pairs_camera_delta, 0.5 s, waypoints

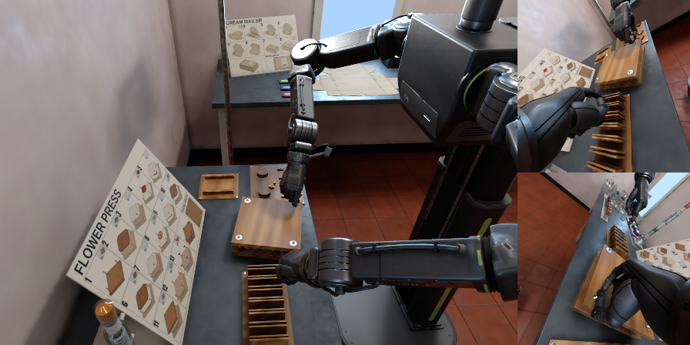R 108 86 982, 0 79 61, -30 59 -75, 6, tips 15 25 90, 15 51 92, 6 37 55, -8 35 49, -18 34 44. L 81 231 704, 0 79 61, 60 48 -63, 0, tips 28 -66 79, 24 -93 101, 4 -33 54, -8 -32 50, -18 -31 46. Base. Camera 736, 0 -79 -61

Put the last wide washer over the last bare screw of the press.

R: position x=+0 y=+9 z=+6 grip=-6 thumb thumb_x=+0 thumb_y=+3 thumb_z=-1 index index_x=+1 index_y=-4 index_z=-2 middle middle_x=+0 middle_y=+0 middle_z=+0 ring ring_x=+0 ring_y=+0 ring_z=+0 little little_x=+0 little_y=+0 little_z=+0 | L: position x=+0 y=+0 z=+0 thumb thumb_x=+0 thumb_y=-1 thumb_z=+0 index index_x=+0 index_y=+0 index_z=+0 middle middle_x=+0 middle_y=+0 middle_z=+0 ring ring_x=+0 ring_y=+0 ring_z=+0 little little_x=+0 little_y=+0 little_z=+1 | base forward=+0 left=+0 turn_left=+0.0
